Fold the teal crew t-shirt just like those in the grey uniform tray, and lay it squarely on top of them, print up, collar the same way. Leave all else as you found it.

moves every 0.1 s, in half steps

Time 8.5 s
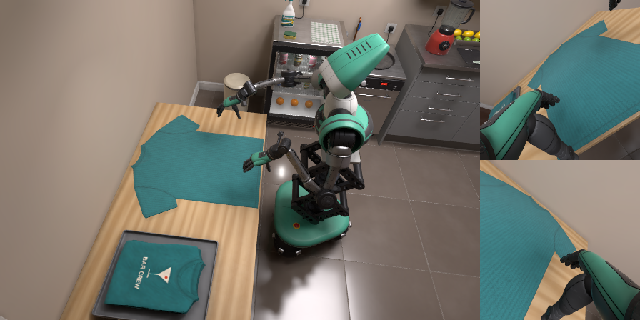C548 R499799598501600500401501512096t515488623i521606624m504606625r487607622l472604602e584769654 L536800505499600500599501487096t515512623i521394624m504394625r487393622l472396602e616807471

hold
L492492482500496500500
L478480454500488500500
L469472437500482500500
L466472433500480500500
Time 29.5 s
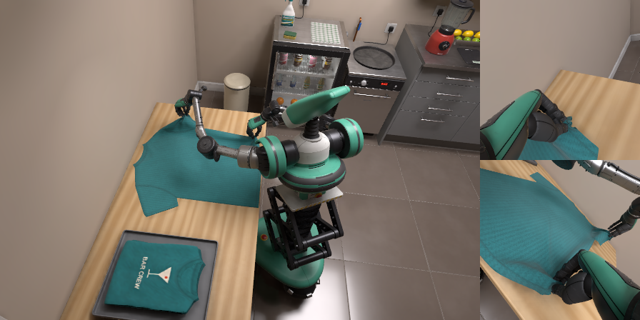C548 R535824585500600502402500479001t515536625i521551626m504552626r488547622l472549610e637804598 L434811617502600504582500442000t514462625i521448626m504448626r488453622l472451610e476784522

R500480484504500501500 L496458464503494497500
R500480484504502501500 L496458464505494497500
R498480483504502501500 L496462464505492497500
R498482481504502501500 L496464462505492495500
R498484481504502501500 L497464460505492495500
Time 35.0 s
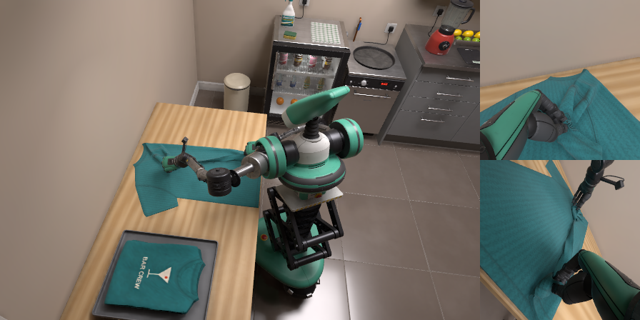C548 R531830549498594534400500492001t515536625i521551626m504552626r488547622l472549610e617803592 L425828533500587550600500501000t514462625i521448626m504448626r488453622l472451610e492750445

L502500500500500500500
hold
hold
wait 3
R501492504 L498482508
R502486509 L498464516
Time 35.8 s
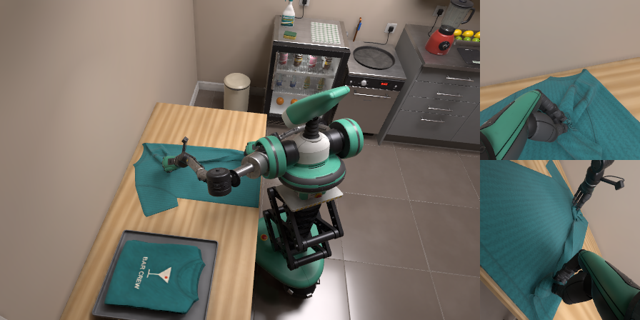C548 R531830549498594534400500492001t515536625i521551626m504552626r488547622l472549610e617803593 L425827533500587550600500501000t514462625i521448626m504448626r488453622l472451610e492750445

R502482511502502500500 L499454522
R503480513 L500450525500502500500
R503478513 L500446529
R505476515502502500500 L501442533e495502505
R504474517 L501440539
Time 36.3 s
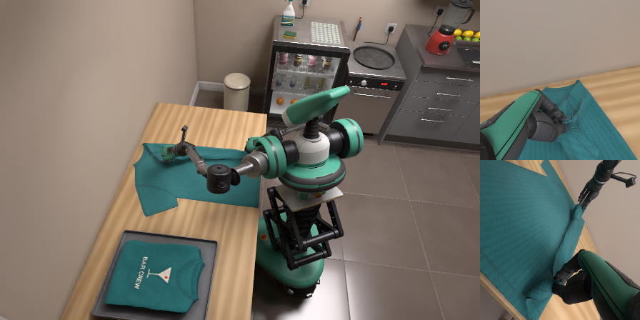C548 R532824553498594535400500493001t515536625i521551626m504552626r488547622l472549610e618801594 L425813541500587550600500500000t514462625i521448626m504448626r488453622l472451610e492748446

R504476517 L500438543
R505476522502502500500 L499440549500502500500
R504476526 L500442555
R504478526502502499500 L500450562
R504480526502502499500e510482510 L499456566502502500500
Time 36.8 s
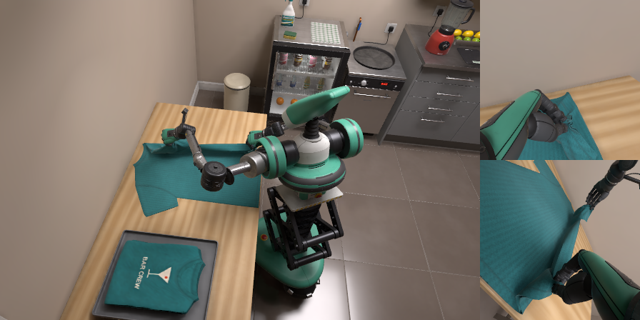C548 R533818559498593537400500494001t515536625i521551626m504552626r488547622l472549610e620798596 L425798555500587550600500500000t514462625i521448626m504448626r488453622l472451610e485751453

R503482530e514484511 L501464568
R505486530502502500500 L501472568
R506494528502502500500 L501484568500502502500
R506496528504502501500 L499492566
R504500526 L501502560
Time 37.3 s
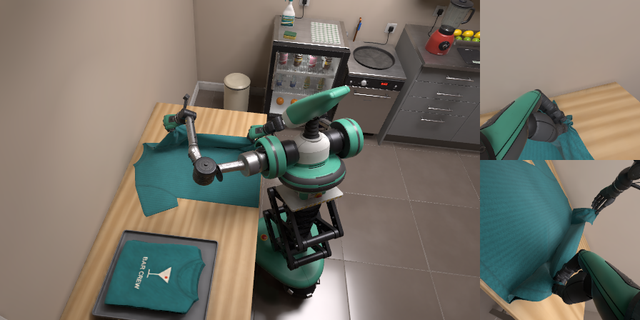C548 R535815567498592539400500496001t515536625i521551626m504552626r488547622l472549610e624796599 L425792573501587550600500498000t514462625i521448626m504448626r488453622l472451610e475761467

R505502524502502500500 L502508554
R505506522502502499500 L502512546
R504508519 L501516539500502500500
R502510517502502500500 L501518533
R503510513502502500500 L500518529
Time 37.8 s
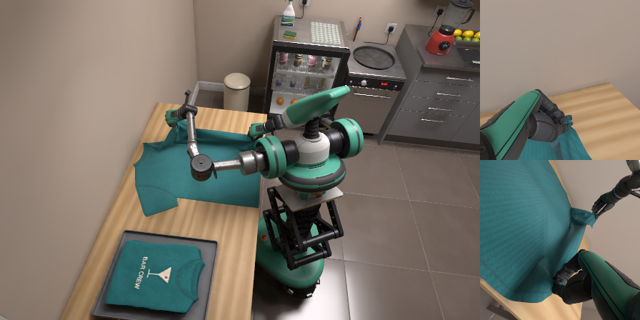C548 R536817573499591540400500498001t515536625i521551626m504552626r488547622l472549610e628796600 L425795585502587550600500497000t514462625i521448626m504448626r488453622l472451610e471770478

R504510511 L501518523
R502510509502500500500 L500516516
R502510509502502500500 L501516513502502500500
R502510509 L502514511
R503508507 L502514511
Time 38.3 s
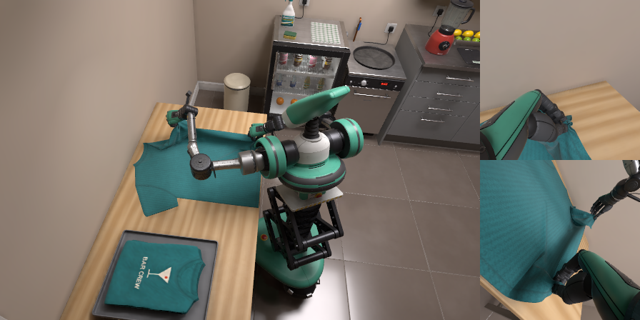C548 R536820576500591542400500499001t515536625i521551626m504552626r488547622l472549610e630797600 L425800590502586550600500496000t514462625i521448626m504448626r488453622l472451610e471773482

R501506504502500500500 L500512508
R501504502 L501506504
hold
L500498500
hold
hold
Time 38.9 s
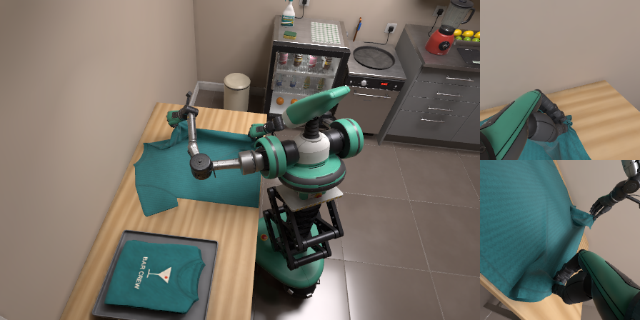C548 R536821576499591542400500499001t515536625i521551626m504552626r488547622l472549610e631798600 L425802591502586550600500496000t514462625i521448626m504448626r488453622l472451610e470774483

hold
hold
R499500504 L502504511498502501500
R500502508498500500500 L503508523494504501500
R502506511496500499500 L505514534494506501500
R503508513496500499500 L503516540494506501500
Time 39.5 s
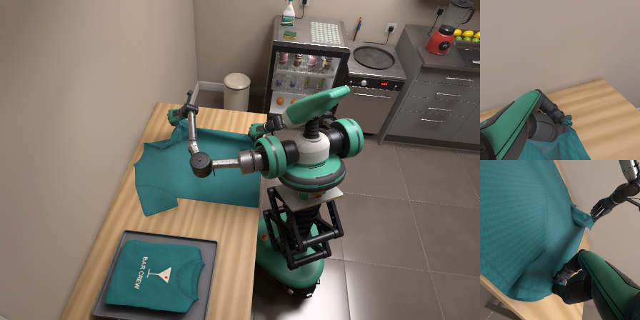C548 R536822578500591541400500499001t515536625i521551626m504552626r488547622l472549610e632798600 L426804596503588547600500493000t514462625i521448626m504448626r488453622l472451610e470778489

R501508513496500499500 L504518544491506502500
R501508515496500501500 L506520546491508502500
R500510516 L505526548491508502500
R500510516496500499500 L505528548491508502500e506512555
R501512515496500499500 L506530546489508502500
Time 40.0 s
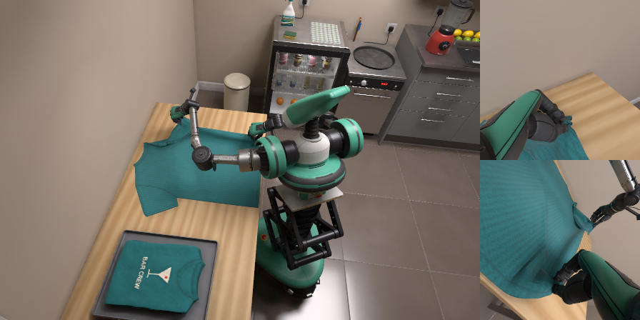C548 R536825582500593537400500499001t515536625i521551626m504552626r488547622l472549610e635799600 L427811609505592538599500485000t514462625i521448626m504448626r488453622l472451610e471783503

R501512513496500501500 L504532544491508502500
R502512511 L503532542491506502500
R502510511496500499500 L504528536493506503500
R500510508 L503524530494506501500
R499508506 L503520523496504501500
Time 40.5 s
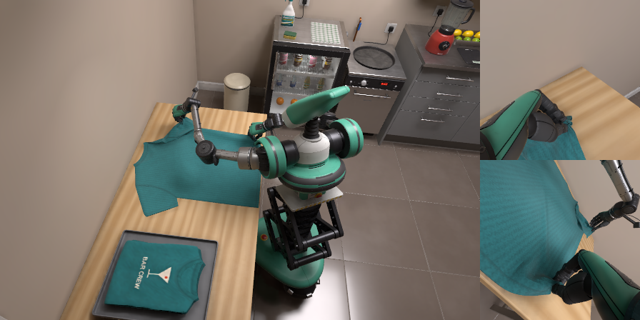C548 R536828585500594535400500499001t515536625i521551626m504552626r488547622l472549610e638800600 L428820619507595531598500479000t514462625i521448626m504448626r488453622l472451610e475786516

L501512515
hold
R502500500 L500498500500500500500
hold
hold
hold
